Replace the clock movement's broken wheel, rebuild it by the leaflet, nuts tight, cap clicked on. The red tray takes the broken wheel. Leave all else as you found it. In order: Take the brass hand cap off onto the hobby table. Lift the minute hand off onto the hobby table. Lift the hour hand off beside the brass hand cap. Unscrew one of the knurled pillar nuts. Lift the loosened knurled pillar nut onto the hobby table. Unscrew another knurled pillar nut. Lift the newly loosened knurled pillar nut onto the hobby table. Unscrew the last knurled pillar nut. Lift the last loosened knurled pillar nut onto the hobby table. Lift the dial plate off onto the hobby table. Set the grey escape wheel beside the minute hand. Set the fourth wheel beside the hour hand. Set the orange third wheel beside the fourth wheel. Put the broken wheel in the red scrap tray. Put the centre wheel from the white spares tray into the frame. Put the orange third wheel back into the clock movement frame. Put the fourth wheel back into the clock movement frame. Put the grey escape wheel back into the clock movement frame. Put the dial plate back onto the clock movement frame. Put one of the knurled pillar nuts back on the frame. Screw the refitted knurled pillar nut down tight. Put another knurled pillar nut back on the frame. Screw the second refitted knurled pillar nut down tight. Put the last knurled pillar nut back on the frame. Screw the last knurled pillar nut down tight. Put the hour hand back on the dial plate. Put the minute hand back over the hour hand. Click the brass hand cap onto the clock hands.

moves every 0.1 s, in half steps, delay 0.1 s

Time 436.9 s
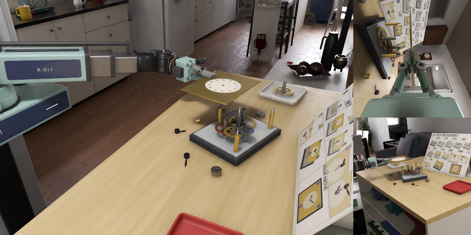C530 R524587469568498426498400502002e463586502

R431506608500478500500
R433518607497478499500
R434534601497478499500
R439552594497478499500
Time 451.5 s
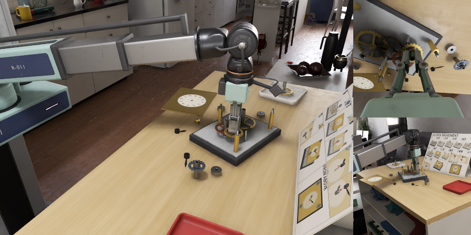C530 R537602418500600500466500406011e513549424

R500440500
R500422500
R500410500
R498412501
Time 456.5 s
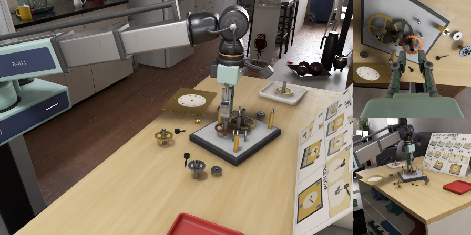C530 R532594427500600500466500406027e509542432

hold
R500510500
R500522500
R502534499
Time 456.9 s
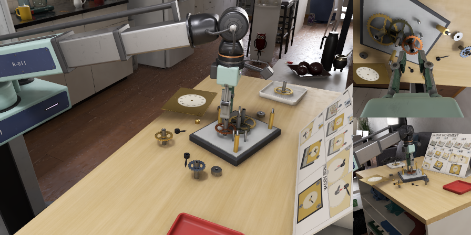C530 R532595427500600500466500406027e509543432

R502538499
R502534499
R500526500
hold
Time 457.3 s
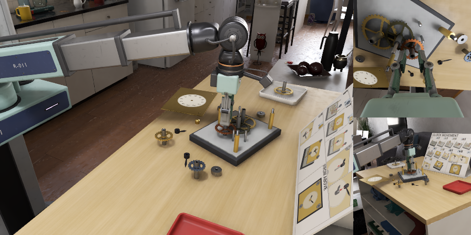C530 R533601427500600500466500406027e509547432

R500508500
hold
R500502500500500500473
hold
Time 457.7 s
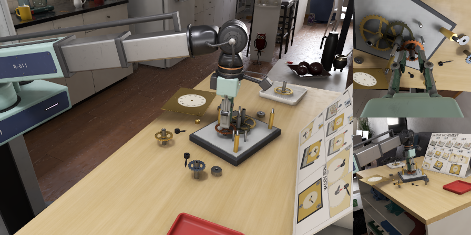C530 R533602427500600500466500406027e509549432

hold
hold
hold
hold
R500482500
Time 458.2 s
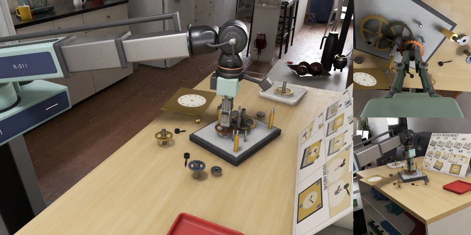C530 R533602427500600500466500406011e509549432

R500464500
R500436500
R500416500
R500402500
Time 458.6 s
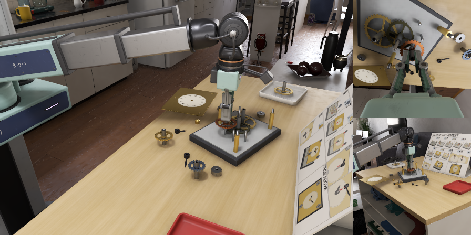C530 R533596427500600500466500406011e509545432

R499402498
R497418499
R491440496
R472472490
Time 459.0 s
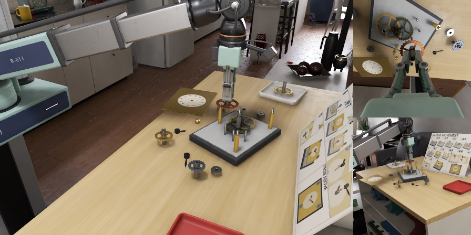C530 R533582426500600500466500406011e509532431

R444496480
R413520470
R388532460
R373540455
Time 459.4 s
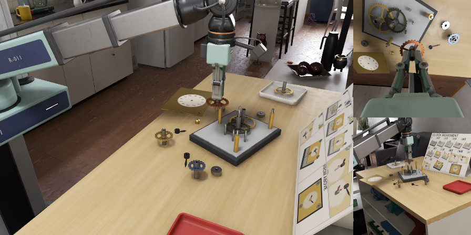C530 R523581423500600500466500406011e502530429

R366542454
R365542452
R366544454
R373546455
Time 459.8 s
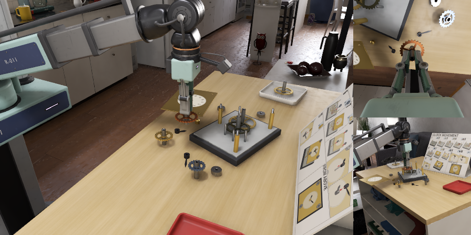C530 R502587416500600500466500406011e482536424

R385550460
R410558469
R438566479
R467574488
